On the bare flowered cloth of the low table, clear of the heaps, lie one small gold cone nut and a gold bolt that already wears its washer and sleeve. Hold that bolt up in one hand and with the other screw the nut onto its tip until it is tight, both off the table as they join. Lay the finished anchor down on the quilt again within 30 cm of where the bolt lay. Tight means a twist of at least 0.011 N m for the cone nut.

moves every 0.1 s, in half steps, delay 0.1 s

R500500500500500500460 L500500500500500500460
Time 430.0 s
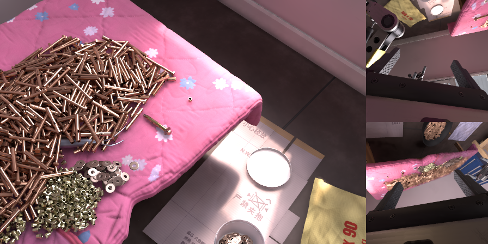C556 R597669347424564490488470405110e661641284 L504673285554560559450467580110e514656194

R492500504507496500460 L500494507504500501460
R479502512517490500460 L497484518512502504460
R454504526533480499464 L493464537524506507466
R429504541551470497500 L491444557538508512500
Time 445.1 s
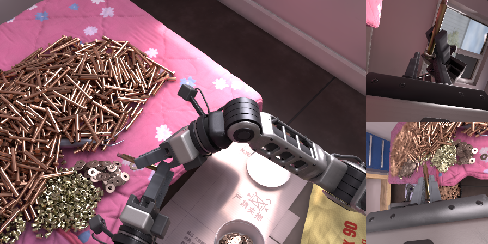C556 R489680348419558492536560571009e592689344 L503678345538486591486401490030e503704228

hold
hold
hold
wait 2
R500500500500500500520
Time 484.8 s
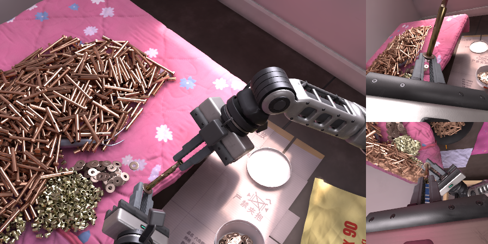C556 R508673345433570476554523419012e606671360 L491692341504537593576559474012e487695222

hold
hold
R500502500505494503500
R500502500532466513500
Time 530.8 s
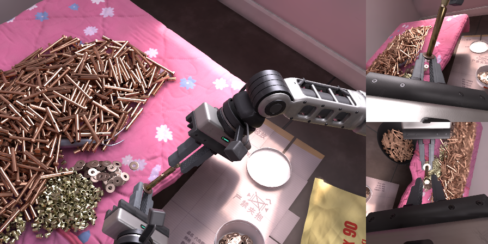C556 R507675344433571476430430485019e610663363 L491692341504537593576559474012e487695222

R500500500576418527500e505488503
R500500500576418527500
R500500500572424527500
R500502500544454517500
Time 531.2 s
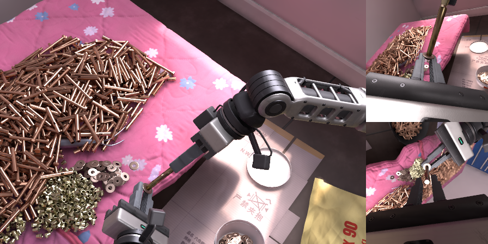C556 R507675344433571476475449418019e610661364 L491692341504536593576559474012e487695222

R500500500515484506500
hold
hold
R499498502500500500480
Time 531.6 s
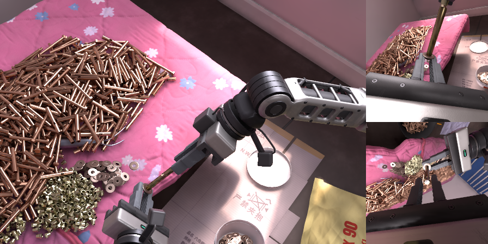C556 R507675344433571476482454413019e611661364 L491692341504537593576559474012e488695222

R500496503494506498500
R500498500467534488500
R500498500439566479500
R500500500427578472500
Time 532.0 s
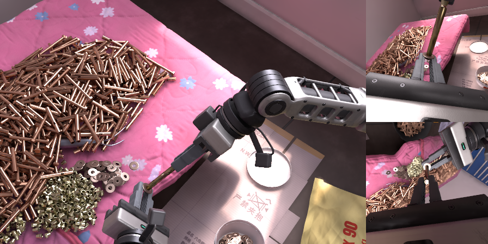C556 R507675345433571476458438434009e610662364 L491692341504536593576559474012e488695222

R500500500424580473500
R500500500424582473500
R500498500424582473500
R500498500424582473500
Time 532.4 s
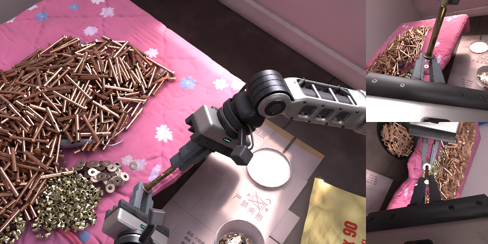C556 R507675345434571476425434512009e609663363 L491692341504536593576559474012e487695222

R500500500422582471500
R500500500422582471500e500502500
R500500500424582473500
R500498500424582473500
